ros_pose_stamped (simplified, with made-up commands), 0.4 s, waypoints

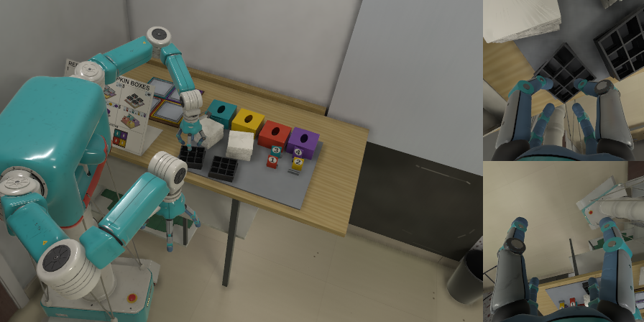R 417 -260 1136, 0 0 -100, -15 99 0, 126, tips 0 -73 124, 73 0 123, 0 73 123, -72 0 123. L 397 298 925, 0 0 -100, 100 -1 0, 46, tips 0 30 123, 30 0 123, 0 -30 123, -29 0 123. Base. Camera 554 -893 2023, 3 71 -70, 99 4 9
right_pose: {position: {x: 0.4170, y: -0.2600, z: 1.1358}, orientation: {x: 0.075, y: -0.997, z: 0.000, w: 0.001}}
right_gripper: {position: 0.1261}
right_thumb: {thumb_x: 0.0000, thumb_y: -0.0726, thumb_z: 0.1236}
right_index: {index_x: 0.0726, index_y: 0.0000, index_z: 0.1231}
right_middle: {middle_x: 0.0000, middle_y: 0.0730, middle_z: 0.1234}
right_ring: {ring_x: -0.0723, ring_y: 0.0000, ring_z: 0.1232}
left_pose: {position: {x: 0.3972, y: 0.2982, z: 0.9246}, orientation: {x: 0.710, y: 0.704, z: 0.001, w: 0.002}}
left_gripper: {position: 0.0465}
left_thumb: {thumb_x: 0.0000, thumb_y: 0.0299, thumb_z: 0.1233}
left_index: {index_x: 0.0300, index_y: 0.0000, index_z: 0.1232}
left_middle: {middle_x: 0.0000, middle_y: -0.0300, middle_z: 0.1231}
left_ring: {ring_x: -0.0294, ring_y: 0.0000, ring_z: 0.1228}
base: {forward: 0.0000, left: 0.0000, turn_left: 0.000}

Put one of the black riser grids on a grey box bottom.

right_gripper: {position: 0.1257}
right_thumb: {thumb_x: 0.0000, thumb_y: -0.0725, thumb_z: 0.1236}
right_index: {index_x: 0.0721, index_y: 0.0000, index_z: 0.1232}
right_middle: {middle_x: 0.0000, middle_y: 0.0725, middle_z: 0.1236}
right_ring: {ring_x: -0.0720, ring_y: 0.0000, ring_z: 0.1234}
left_pose: {position: {x: 0.3995, y: 0.3003, z: 0.8586}, orientation: {x: 0.707, y: 0.708, z: -0.001, w: 0.000}}
left_gripper: {position: 0.0466}
left_thumb: {thumb_x: 0.0000, thumb_y: 0.0299, thumb_z: 0.1234}
left_index: {index_x: 0.0299, index_y: 0.0000, index_z: 0.1230}
left_middle: {middle_x: 0.0000, middle_y: -0.0297, middle_z: 0.1229}
left_ring: {ring_x: -0.0297, ring_y: 0.0000, ring_z: 0.1229}
